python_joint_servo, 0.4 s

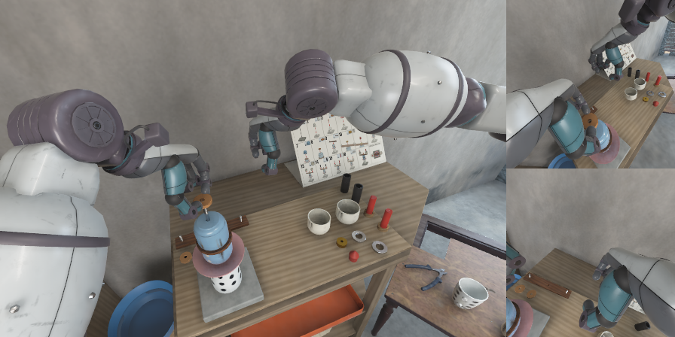R joints 88 41 -68 106 47 -86 78, 769 -120 317, 5 17 -98, 96 -29 0, 32, tips 24 22 136, 24 94 137, 8 55 93. L joints 72 29 -37 96 71 -90 11, 720 63 336, -23 -14 -96, -75 66 8, 17, tips 25 -32 134, 25 -83 136, 8 -55 83. Torso joints 534. Camera 374 142 652, 69 -41 -59, -57 -82 -10
right.servo_j([1.536, 0.723, -1.186, 1.848, 0.817, -1.496, 1.368])
right.gripper.move(0.032)
right.move_thumb(0.024, 0.022, 0.136)
right.move_index(0.024, 0.094, 0.137)
right.move_middle(0.008, 0.055, 0.093)
left.servo_j([1.252, 0.510, -0.645, 1.683, 1.232, -1.576, 0.200])
left.gripper.move(0.017)
left.move_thumb(0.025, -0.032, 0.134)
left.move_index(0.025, -0.083, 0.136)
left.move_middle(0.008, -0.055, 0.083)
torso.move(0.534)

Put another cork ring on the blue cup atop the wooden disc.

left.servo_j([1.243, 0.511, -0.647, 1.683, 1.227, -1.569, 0.196])
left.gripper.move(0.013)
left.move_thumb(0.025, -0.034, 0.132)
left.move_index(0.026, -0.080, 0.135)
left.move_middle(0.009, -0.055, 0.083)
